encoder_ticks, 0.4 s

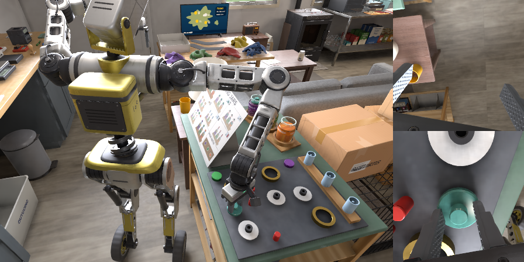R joints 137 87 81 115 106 55 -72, -169 -434 815, 0 0 -100, -71 71 0, 37. L joints 121 21 -104 78 -62 93 -125, 477 86 1156, 0 0 -100, 0 100 0, 110. Torso joints 442. Base. Camera -659 -343 1530, 78 8 -62, 11 -99 1
3611,3037,2971,3353,3256,2669,1228,37,3422,2286,861,2941,1347,3111,624,110,442,0,0,2048

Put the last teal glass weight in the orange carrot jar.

3612,3037,2972,3347,3248,2664,1238,0,3421,2286,861,2940,1347,3111,624,110,442,0,0,2048
